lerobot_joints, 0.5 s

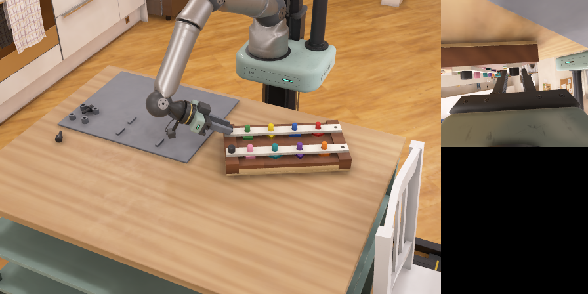R joints 13 58 7 76 35 94 34, 548 69 71, -51 71 -48, -81 -58 0, 30. Torso joints 480. Camera 1871 694 1098, -72 -35 -60, -43 90 -1
{"j1.pos": 12.5, "j2.pos": 58.1, "j3.pos": 7.0, "j4.pos": 75.9, "j5.pos": 35.2, "j6.pos": 93.8, "j7.pos": 34.5, "grip.pos": 27, "t1.pos": 479.9}

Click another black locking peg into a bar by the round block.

{"j1.pos": 14.5, "j2.pos": 54.6, "j3.pos": 5.8, "j4.pos": 75.4, "j5.pos": 31.6, "j6.pos": 94.7, "j7.pos": 30.9, "grip.pos": 27, "t1.pos": 479.9}
